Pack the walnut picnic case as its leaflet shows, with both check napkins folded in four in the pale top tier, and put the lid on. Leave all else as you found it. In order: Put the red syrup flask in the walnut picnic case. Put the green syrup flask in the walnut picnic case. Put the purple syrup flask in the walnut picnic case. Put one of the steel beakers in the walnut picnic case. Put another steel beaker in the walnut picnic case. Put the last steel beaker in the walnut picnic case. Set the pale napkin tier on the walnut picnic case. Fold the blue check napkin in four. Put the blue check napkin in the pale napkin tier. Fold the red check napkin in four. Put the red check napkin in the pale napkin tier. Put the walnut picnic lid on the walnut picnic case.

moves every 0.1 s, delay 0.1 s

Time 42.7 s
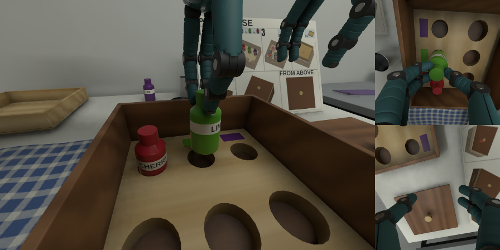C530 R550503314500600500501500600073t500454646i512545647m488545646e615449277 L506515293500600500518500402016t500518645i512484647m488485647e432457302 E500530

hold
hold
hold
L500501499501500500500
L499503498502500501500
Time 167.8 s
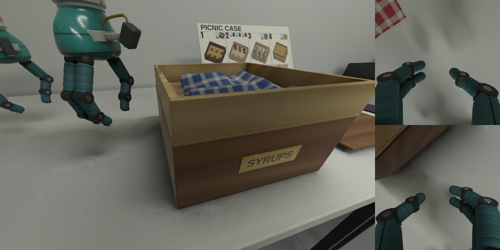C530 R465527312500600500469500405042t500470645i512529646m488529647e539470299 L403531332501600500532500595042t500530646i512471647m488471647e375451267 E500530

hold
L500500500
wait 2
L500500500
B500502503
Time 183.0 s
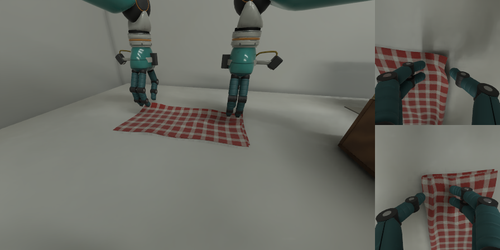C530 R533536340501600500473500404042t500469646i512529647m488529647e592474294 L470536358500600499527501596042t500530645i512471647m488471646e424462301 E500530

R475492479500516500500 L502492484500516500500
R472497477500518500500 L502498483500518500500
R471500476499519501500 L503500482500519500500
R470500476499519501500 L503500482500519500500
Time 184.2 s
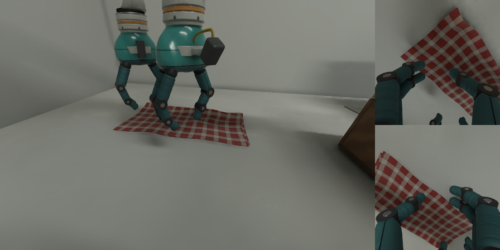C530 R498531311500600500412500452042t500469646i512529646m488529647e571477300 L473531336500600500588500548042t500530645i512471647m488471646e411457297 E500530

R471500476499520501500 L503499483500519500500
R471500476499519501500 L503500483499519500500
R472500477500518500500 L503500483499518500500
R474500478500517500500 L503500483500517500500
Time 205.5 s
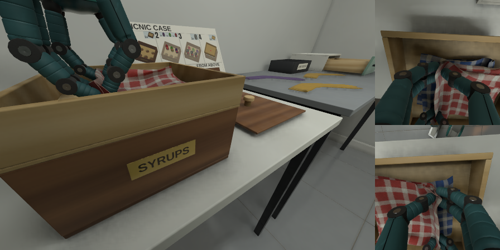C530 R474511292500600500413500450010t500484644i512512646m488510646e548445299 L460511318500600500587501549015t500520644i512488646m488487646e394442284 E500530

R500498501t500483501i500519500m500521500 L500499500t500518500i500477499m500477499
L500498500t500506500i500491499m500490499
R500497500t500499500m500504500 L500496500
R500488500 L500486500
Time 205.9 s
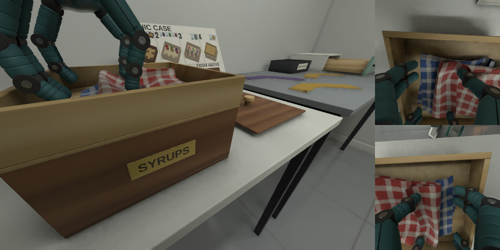C530 R474511293500600500413500450058t500462646i512536647m488536647e548445299 L460510318500600500587501549069t500544646i512458647m488458647e394442284 E500530

R501477501 L499473499
R508469507 L494462494
R516468514 L488456488
R527479524 L479458479e482481474
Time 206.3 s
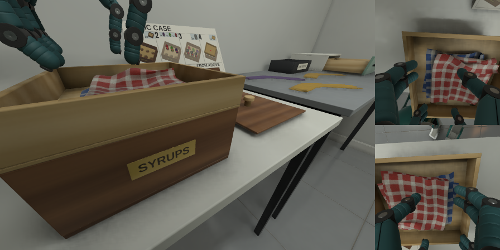C530 R476500295500600500413500450058t500462646i512537646m488537647e550441298 L458498316500600500587500549069t500544646i512457647m488457647e393438282 E500530

R535493530e534500501 L473463472
R539501534e537503500 L470467470
R539501534e536503498 L472468472
R539502534e532506498 L478476478
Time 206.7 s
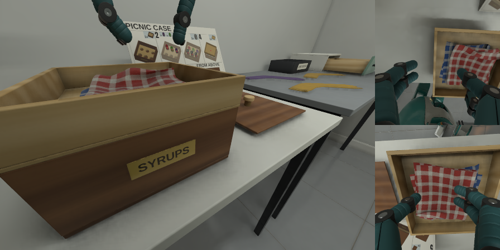C530 R491497307499600500413499450058t500462646i512537646m488537647e564439298 L446482305500600500587500549069t500544646i512457647m488457647e383432269 E500530

R539503534e530507497 L485484485
R540506534e529507496 L492492493
R539508534 L497496498500500500500
R538512533
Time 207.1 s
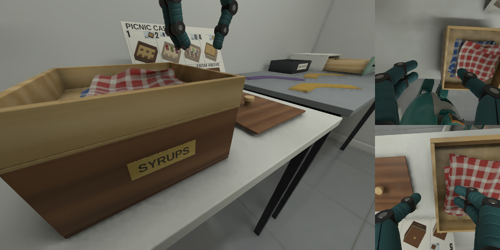C530 R508498322499600499413499450058t500462646i512537646m488537647e578442297 L440476300500600500587500549069t500544646i512457647m488457647e378430261 E500530

R537514532
R536518531
R536520531
R535522531e512511497
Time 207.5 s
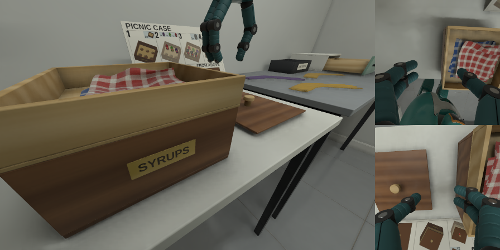C530 R525505336499600499413499450058t500462646i512537646m488537647e587448295 L440475299500600500587500549069t500544646i512457647m488457647e378430260 E500530

R535524530e510512498
R534525530e507513499
R535526529
R533522529
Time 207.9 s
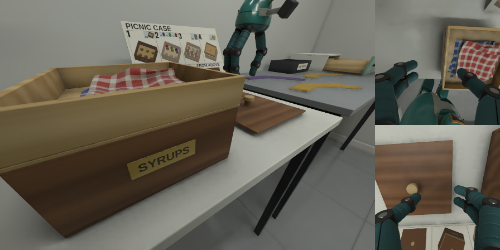C530 R540516349499600499413499450058t500462646i512537646m488537647e591454294 L440475299500600500587500549069t500544646i512457647m488457647e378430261 E500530

R530522526
R523517520
R516511514
R508505507
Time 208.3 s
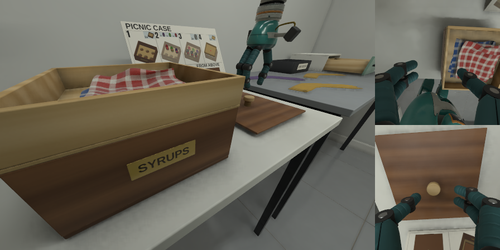C530 R552524358499600499413499450058t500462646i512537646m488537647e591460295 L440476299500600500587500549069t500544646i512457647m488457647e378430260 E500530

hold
R500500500
R500500500500501499500
hold
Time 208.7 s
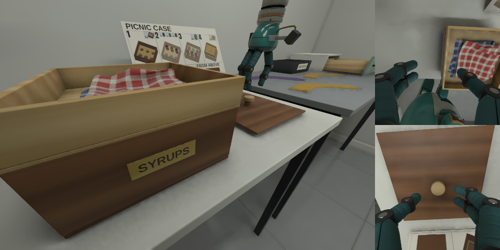C530 R553525360499600500413499450058t500462646i512537646m488537647e591461295 L440475299500600500587500549069t500544646i512457647m488457647e378430260 E500530

R500500500500500500500
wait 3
R499500500
L499500500
R499500500
hold
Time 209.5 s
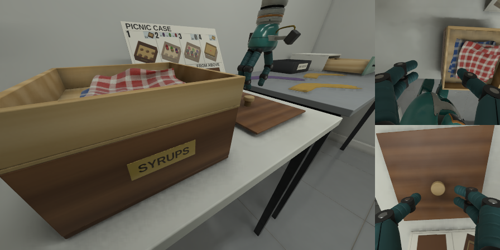C530 R553525360500600500413499451058t500462646i512537646m488537647e590461295 L440476299500600500587500549069t500544646i512457647m488457647e378430260 E500530

hold
hold
R499513501t500505500i500495500m500495500
R498526502
R499530501500500499500t500505500i500495500m500495500
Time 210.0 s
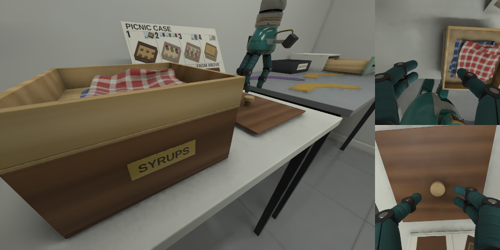C530 R553529360500600499413499451054t500464646i512535646m488535647e590462295 L440476299500600500587500549069t500544646i512457647m488457647e378430260 E500530

R499523501t500505500i500495500m500495500e497508501
R500513500t500505500i500495500m500495500
R500504500t500505500i500495500m500495500 L500500500
Rt500505500i500495500m500495500
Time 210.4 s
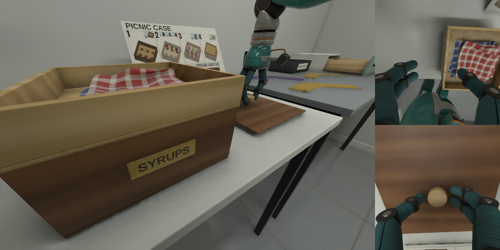C530 R552537360500600500413500451042t500470646i512529647m488529647e588466296 L440475299500600500587500549069t500544646i512457647m488457647e378430260 E500530

Rt500505500i500495500m500495500
Rt500505500i500495500m500495500
Rt500505500i500495500m500495500
Rt500505500i500495500m500495500
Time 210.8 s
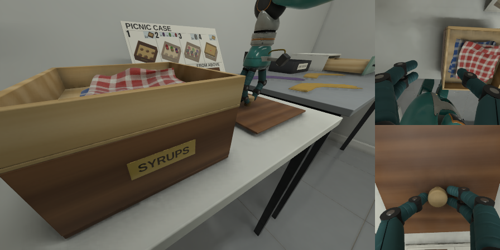C530 R553537360500600500413500451031t500476646i512523646m488523647e589466296 L440475300500600500587500549069t500544646i512457647m488457647e378430260 E500530

Rt500500499i500495500m500495500
Rt500502499i500499500m500499499
Rt500512496i500493498m500492497
Rt500522492i500487495m500485495
Rt500528487i500481492m500480492
R499498499t500527488i500481492m500480492
R499486499m500479492
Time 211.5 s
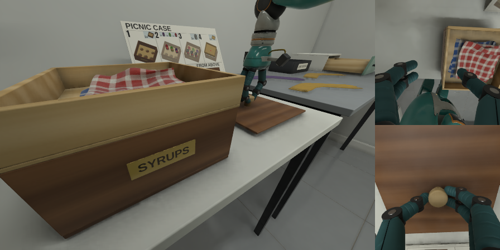C530 R553537360500600500413500451024t500479645i512520646m488520646e588466296 L440475300500600500587500549069t500544646i512457647m488457647e378430260 E500530

R498471499
R495457496
R492450491
R488448487e504471495
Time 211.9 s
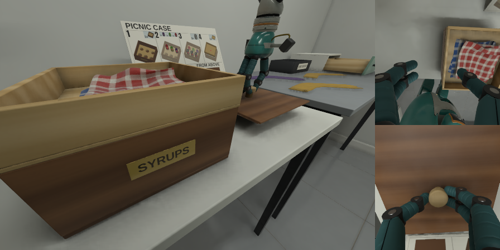C530 R551526359500600500413500451024t500479645i512520646m488520646e590461295 L440475300500600500587500549069t500544646i512457647m488457647e378430260 E500530

R487450485
R484453483
R481457479
R475464474
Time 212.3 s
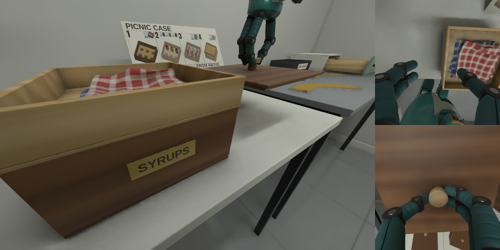C530 R546505353500600500413500451024t500479645i512520646m488520646e591450293 L440475300500600500587500549069t500544646i512457647m488457647e378430260 E500530

R471471469500501501500e499482496
R468480465e497486498
R466487463e495489499
R465494462e492492501
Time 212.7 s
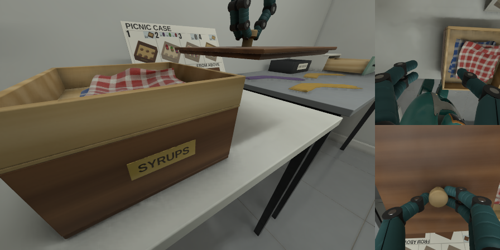C530 R534493340500600501413500451024t500479645i512520646m488520646e591442292 L440475300500600500587500549069t500544646i512457647m488457647e378430260 E500530

R464497462e489492502
R464500462
R465499462
R466498463
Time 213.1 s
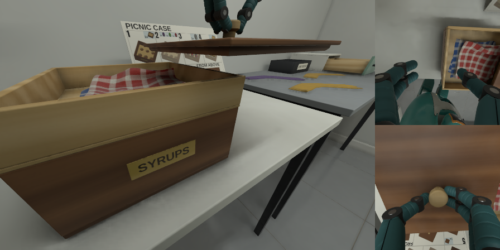C530 R518492324500600501413500451024t500479645i512520646m488520646e586439293 L440475300500600500587500549069t500544646i512457647m488457647e378430260 E500530

R469498466
R475499473
R483499482e489494501
R492499491
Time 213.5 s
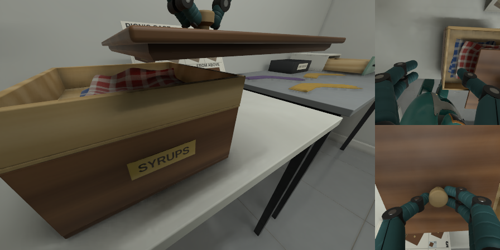C530 R505491310500600501413501451024t500479645i512520646m488520646e578438295 L440475300500600500587500549069t500544646i512457647m488457647e378430260 E500530

hold
R500499500
hold
R498499500
